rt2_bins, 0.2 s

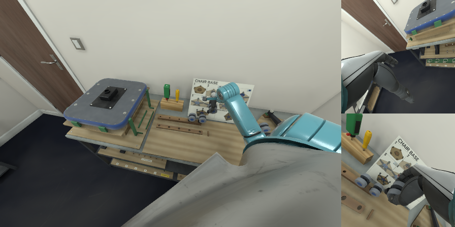R 364 -525 229, 0 0 -100, 69 -72 0, 40, tips 15 19 124, 21 75 125, 4 75 125. L 366 422 349, 0 0 -100, -100 0 0, 96, tips 15 12 123, 21 -106 124, 4 -106 125. Base. Head -34 48. Camera 95 -44 720, 55 -37 -74, -56 -83 0

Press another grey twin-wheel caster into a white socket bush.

0 91 100 132 128 129 125 188 128 128 128 128 128 128 128 128 128 128 128 128 128 128 128 0 128 128 128 128 128 128 128 128 128 128 128 128 128 128
